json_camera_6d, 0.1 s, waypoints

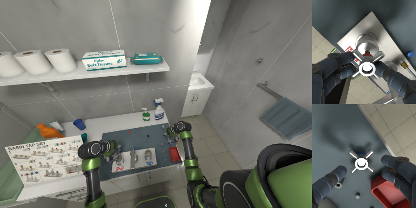R 121 296 870, 0 72 69, 93 25 -26, 51, tips 0 -35 145, 12 34 147, -12 34 146. L -268 339 685, 0 73 69, 59 -55 58, 28, tips 0 22 145, 12 -22 147, -12 -23 147. Base. Camera 1792, 0 -73 -69
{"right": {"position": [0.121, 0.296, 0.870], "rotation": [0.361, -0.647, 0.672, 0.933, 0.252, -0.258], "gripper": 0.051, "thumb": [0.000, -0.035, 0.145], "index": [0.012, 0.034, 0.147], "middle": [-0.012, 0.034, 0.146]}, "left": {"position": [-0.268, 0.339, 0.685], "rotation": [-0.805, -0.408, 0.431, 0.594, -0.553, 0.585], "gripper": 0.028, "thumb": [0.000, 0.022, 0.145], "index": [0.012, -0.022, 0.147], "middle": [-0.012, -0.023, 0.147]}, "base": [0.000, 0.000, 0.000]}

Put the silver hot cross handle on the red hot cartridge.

{"right": {"position": [0.121, 0.296, 0.870], "rotation": [0.361, -0.647, 0.672, 0.933, 0.252, -0.258], "gripper": 0.052, "thumb": [0.000, -0.035, 0.145], "index": [0.012, 0.034, 0.147], "middle": [-0.012, 0.035, 0.146]}, "left": {"position": [-0.266, 0.341, 0.688], "rotation": [-0.797, -0.419, 0.435, 0.604, -0.536, 0.589], "gripper": 0.013, "thumb": [0.000, 0.012, 0.142], "index": [0.012, -0.012, 0.144], "middle": [-0.012, -0.013, 0.144]}, "base": [0.000, 0.000, 0.000]}
